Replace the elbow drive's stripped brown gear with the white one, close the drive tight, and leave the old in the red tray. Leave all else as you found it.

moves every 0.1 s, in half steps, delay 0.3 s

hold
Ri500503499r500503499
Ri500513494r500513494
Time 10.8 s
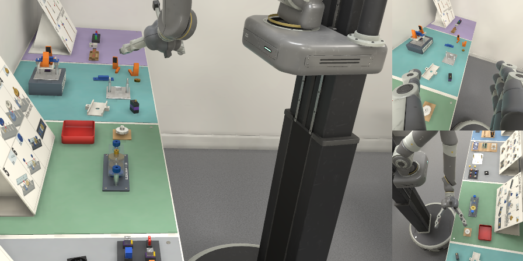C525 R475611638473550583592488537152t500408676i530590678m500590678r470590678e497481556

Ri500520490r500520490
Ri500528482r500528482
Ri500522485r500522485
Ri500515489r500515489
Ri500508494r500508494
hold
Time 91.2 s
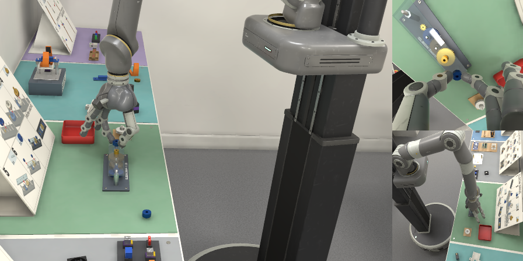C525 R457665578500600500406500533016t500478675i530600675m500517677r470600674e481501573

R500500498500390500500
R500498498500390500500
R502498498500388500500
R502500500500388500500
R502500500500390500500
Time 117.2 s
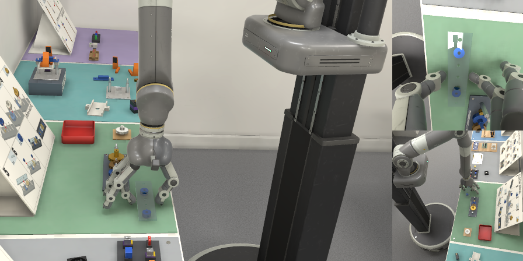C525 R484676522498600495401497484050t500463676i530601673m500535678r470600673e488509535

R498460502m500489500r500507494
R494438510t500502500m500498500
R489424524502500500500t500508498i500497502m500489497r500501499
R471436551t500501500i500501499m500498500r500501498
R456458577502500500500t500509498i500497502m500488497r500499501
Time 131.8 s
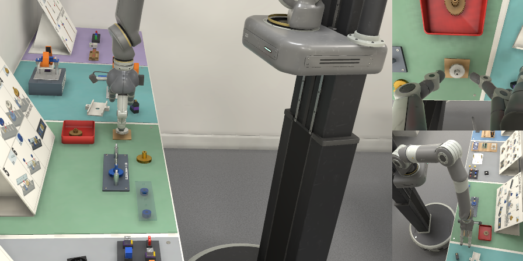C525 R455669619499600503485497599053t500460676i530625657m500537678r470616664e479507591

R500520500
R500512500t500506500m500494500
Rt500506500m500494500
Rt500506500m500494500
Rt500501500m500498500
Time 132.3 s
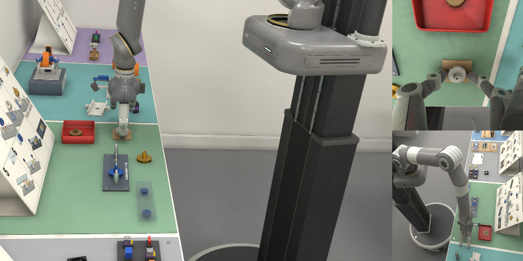C525 R456676620500600503485497599043t500465676i530625657m500531678r470620661e478513594

Rt500505498i500498501m500494498r500504496
Rt500508497i500495505m500489496r500500499
Rt500512496i500493506m500485494r500496503
Ri500492506m500486495r500494505
R500496502i500492506m500486496r500495504
R500484502i500492506r500497502
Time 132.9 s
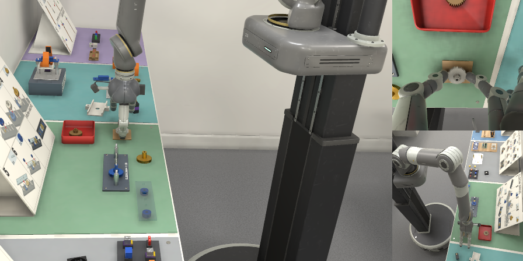C525 R456676620499600503485497599036t500468676i530622659m500527678r470617663e478513595

R500470500i500492505r500497502
R500464498i500492505
R500464498500498500500i500492505r500497502
R502464486500490498500i500492505m500485495
R501462470500478498500i500492505
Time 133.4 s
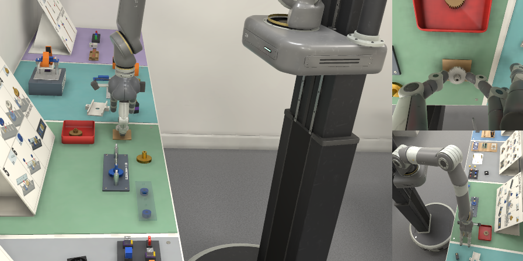C525 R456673620499600503485497599034t500469676i530611668m500527678r470610669e479510594

R502470442500456500500
R504482418500438500500
R505492404500428498500
R505498396500424498500
R505500396500424500500
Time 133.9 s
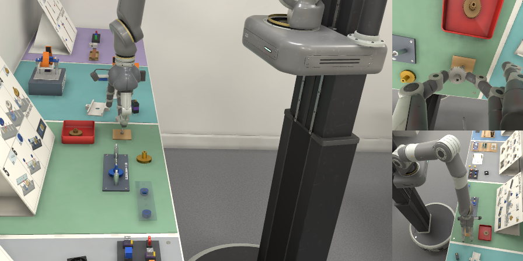C525 R456663613499600503466497594034t500469676i530600675m500527678r470607671e482501589

R505500398498424500500
R505500400498424498500
R505500400500424500500
R505506406500432500500
R506512418500442500500
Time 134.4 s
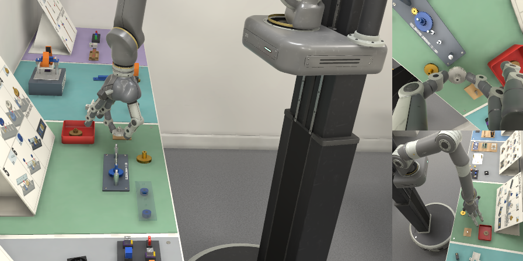C525 R458662585497600502412497547034t500469676i530598675m500527678r470607671e483497577

R502518446500460500500
R501522472498478500500
R500516492
R500504500
hold
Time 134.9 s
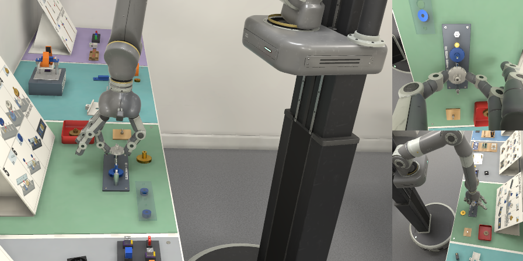C525 R459665561497600500401497487034t500469676i530598675m500527678r470607671e483500562

R500500500500500500500
hold
R500502500
R502506500
R502506500
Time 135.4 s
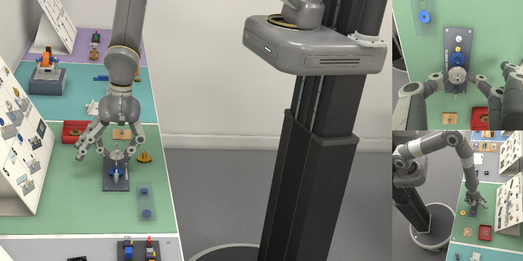C525 R459666560497600499401497486034t500469676i530598675m500527678r470607671e482501563

R500506502
R500506502
R500506500
R500506500
hold
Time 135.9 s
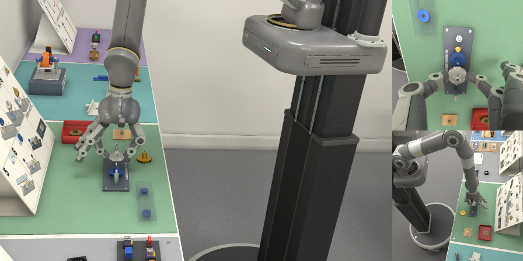C525 R459668560497600499401497486034t500469676i530598675m500527678r470607671e482502563

R500502500
hold
hold
R500506500
R500512500
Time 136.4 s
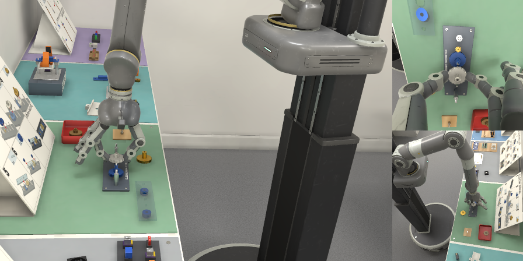C525 R459669560497600499401497486034t500469676i530598675m500527678r470607671e481503563

R500514500
R500512500
R500512500
R500512500
R500512500
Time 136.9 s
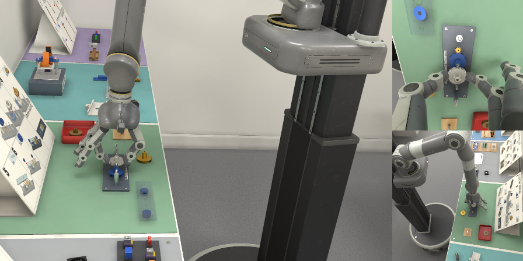C525 R459672560497600499401497486034t500469676i530598675m500527678r470607671e480505563

R500510500t500507498m500489497
R500506500t500502499m500496499
Rt500499500m500501500
R500502500t500498500m500502500
Rt500497500m500503500
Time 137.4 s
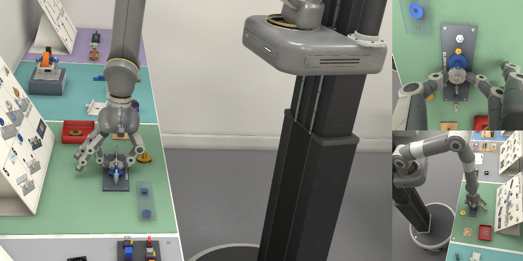C525 R459675560497600499401497486035t500469676i530598675m500527678r470607671e479508563

Rt500496500m500504500
Rt500494500i500513492m500507500r500508494
Rt500496500i500516490m500505500r500513490
Ri500516490r500514489
R500496502i500515489r500511491
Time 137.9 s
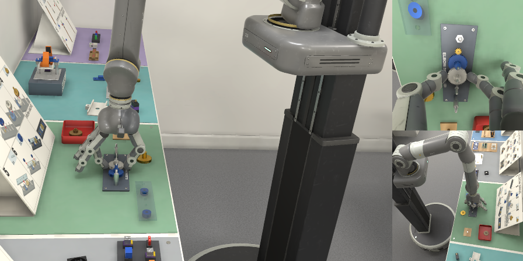C525 R459675560497600499401497486042t500465676i530599675m500531678r470607671e479509563

R500482502i500511491
R502466502500502500500t500504500i500509492m500496500r500504496
R514456516502514500500t500512500m500489500
R531456533502526500500t500508500m500493500
R548472553500542502500t500503500i500499501m500495499r500500501
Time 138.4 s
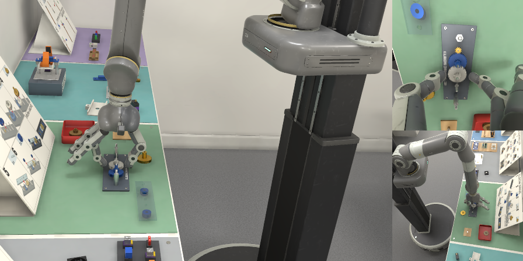C525 R459672561497600499401497486049t500462676i530621660m500535678r470623659e479507563

R558488568500554502500t500502500i500500501m500497500r500501500
R558502568500554500500m500497500r500500501
R550510559500546500500t500506499i500496504m500492498r500496504
R535518539500532500500t500501500i500499500m500499500r500499500
R521520521500518500500t500504499i500500499m500494498r500499501
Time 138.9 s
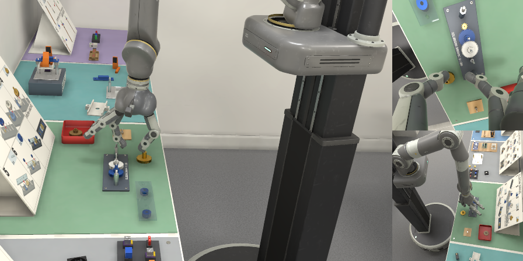C525 R471665574496600501403495522033t500470676i530625657m500526678r470625657e483497571

R508514510t500501500i500503497m500502501r500502498
Rt500502500i500504497m500497500r500501500
Rt500506499i500501499m500492498r500496503
Rt500500501i500504496m500499500r500501499
R500502500i500503497m500504501
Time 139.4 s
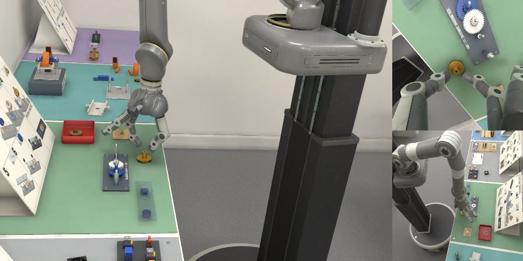C525 R477669582496600502410495543024t500474675i530619662m500521677r470624658e481501583

R500512500
R500524500t500503500m500498501
R500528500t500505500m500496501
R500522500
R500512498t500505500m500495500
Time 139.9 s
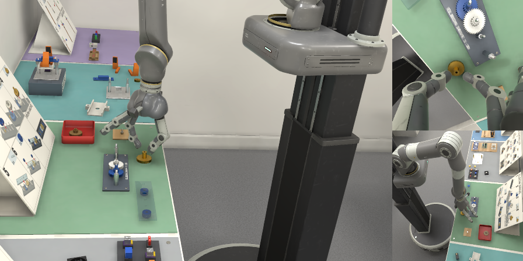C525 R477670582496600502410495542024t500475676i530624657m500522678r470624657e481502583

Rt500505500m500494500
R500500500t500499500
Rt500501500m500499500
Rt500505498i500498501m500493497r500498501
Rt500510496i500493506m500488494r500495505
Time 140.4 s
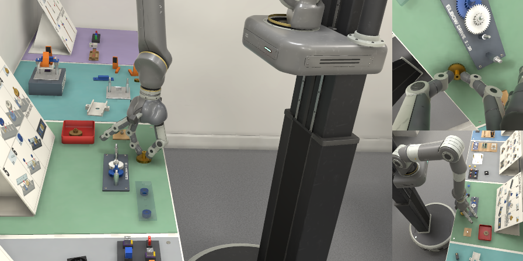C525 R477674582496600502410495542012t500480676i530624657m500515679r470624657e479507584

Rt500513495i500493506m500483492r500493506
Ri500492506r500492506
R500496500i500492506r500492506
R500482500i500492506r500492506
R498464498500498500500i500492505r500492505
R490442492500492500500i500492505r500492505
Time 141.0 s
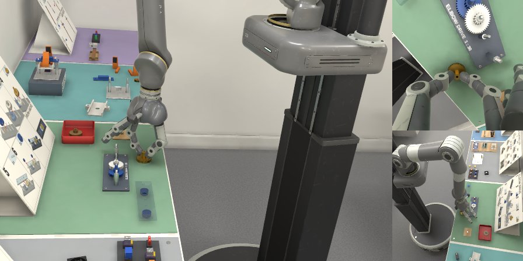C525 R477674582496600502410495542008t500482675i530615665m500514678r470615665e479506584

R480428485500482500500i500492505r500492505
R455440467500462500500i500492505r500492505
R437462454500444498500i500492504r500492504
R431486450500440498500
R437506456500446500500i500495502
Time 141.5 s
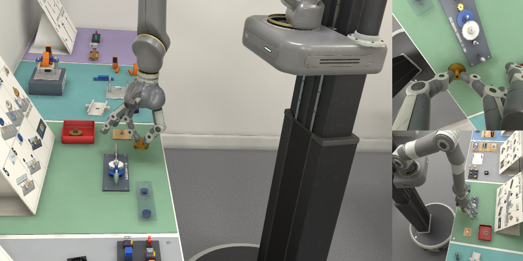C525 R474661579495600502405495532008t500482675i530604672m500514678r470605671e484495580

R459518471500464500500i500496502r500496502
R480522485500482500500
R494514494
hold
hold
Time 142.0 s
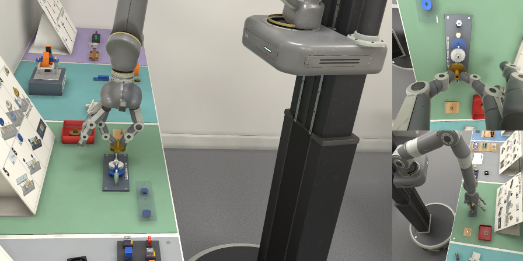C525 R458661567496600500401496486008t500482675i530595676m500514678r470596676e484496568

hold
R500502500500496502500
R500504500500492504500
R502506502500494502500
R500506502
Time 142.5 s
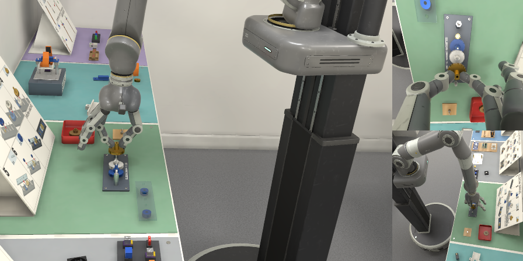C525 R458662567496600500401496485008t500482675i530594677m500514678r470595677e484496569

R500504500
R500504500
R500504500
R500504500
hold
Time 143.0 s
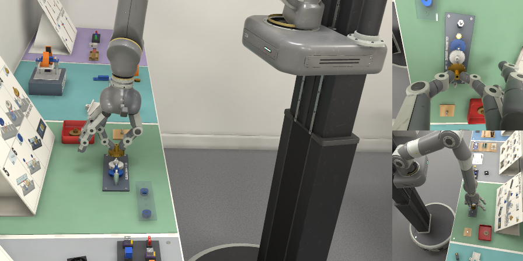C525 R458663567494600499402494481008t500482675i530594677m500514678r470595677e483498569

hold
hold
R500506500
R500514500
R500514500
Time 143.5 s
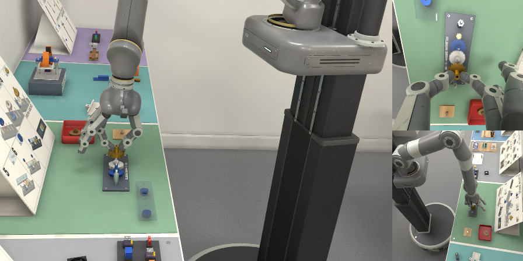C525 R458664567494600499402494482008t500482675i530594677m500514678r470595677e483498569

R500512500t500508497m500488495
R500508500t500503499m500496498
Rt500499500m500501500
Rt500498500m500502500
Rt500496500m500503500
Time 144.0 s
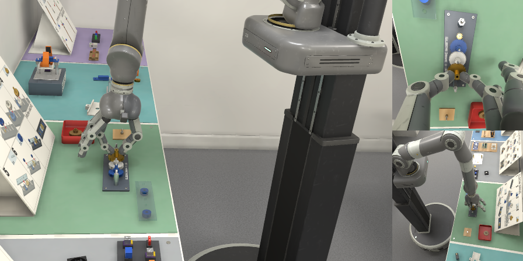C525 R458668567495600499402494482009t500482675i530594677m500514678r470595677e481502569

Rt500495500m500504500
Rt500494500i500515492m500506500r500515492
Rt500497500i500519489r500520488
R500498500t500497500i500520488m500505500r500521487
R500482500t500490500i500516489m500512500r500516489
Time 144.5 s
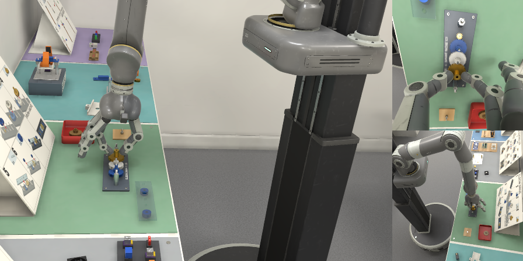C525 R458668567494600499402494482017t500478676i530594677m500518678r470595677e481501569

R504466496t500484500i500512491m500517500r500512491
R517464470i500509493m500514500
R534472441r500503497
R544484419500500498500r500503497
R547494409
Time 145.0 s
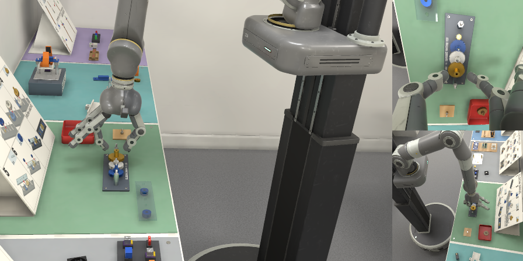C525 R460662565494600499402494482049t500463676i530622659m500535678r470622659e484496567

R551498407502502498500r500505496
R553500404502502496500
R553504404r500503497
R549510409500502498500r500500499
R540528425
